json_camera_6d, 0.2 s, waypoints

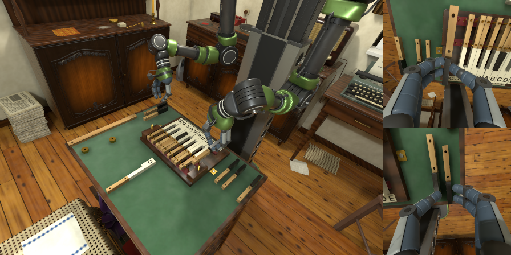R -149 -146 968, -22 80 56, -70 -52 48, 21, tips 0 -19 145, 12 19 146, -12 18 146. L 76 59 694, -12 78 61, -71 -50 50, 6, tips 0 12 143, 12 -12 146, -12 -12 146. Base. Camera 1397, 11 -74 -66
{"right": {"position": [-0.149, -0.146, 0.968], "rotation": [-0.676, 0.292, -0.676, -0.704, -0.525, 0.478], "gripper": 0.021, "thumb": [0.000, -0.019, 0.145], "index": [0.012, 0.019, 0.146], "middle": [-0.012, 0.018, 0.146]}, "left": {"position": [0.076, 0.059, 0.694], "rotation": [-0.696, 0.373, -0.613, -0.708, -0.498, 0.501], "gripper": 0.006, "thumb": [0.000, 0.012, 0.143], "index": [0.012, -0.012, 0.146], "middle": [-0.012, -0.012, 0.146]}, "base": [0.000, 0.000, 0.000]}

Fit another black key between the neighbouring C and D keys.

{"right": {"position": [-0.151, -0.141, 0.976], "rotation": [-0.677, 0.296, -0.674, -0.704, -0.529, 0.474], "gripper": 0.020, "thumb": [0.000, -0.019, 0.145], "index": [0.012, 0.019, 0.146], "middle": [-0.012, 0.019, 0.146]}, "left": {"position": [0.038, 0.032, 0.717], "rotation": [-0.697, 0.371, -0.614, -0.708, -0.491, 0.508], "gripper": 0.000, "thumb": [0.000, -0.014, 0.128], "index": [0.012, 0.011, 0.134], "middle": [-0.012, 0.010, 0.135]}, "base": [0.000, 0.000, 0.000]}
